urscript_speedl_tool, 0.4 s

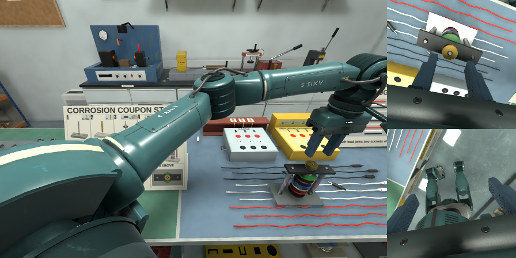R 292 51 55, 0 100 0, 72 0 -69, 110. L 341 289 319, 0 100 -1, -99 -1 -10, 44. Base. Head 44 34. Camera 500, 0 56 83, 100 0 0

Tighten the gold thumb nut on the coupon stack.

speedl(in_tool([0.000, 0.000, 0.000, 0.00, 0.00, 0.00]), a=5) # right
rq_move(0) # right
speedl(in_tool([-0.009, 0.172, -0.106, 0.04, 0.28, -0.50]), a=5) # left
rq_move(195) # left
set_base([0.000, 0.000, 0.000])
set_head([0.00, 0.00])
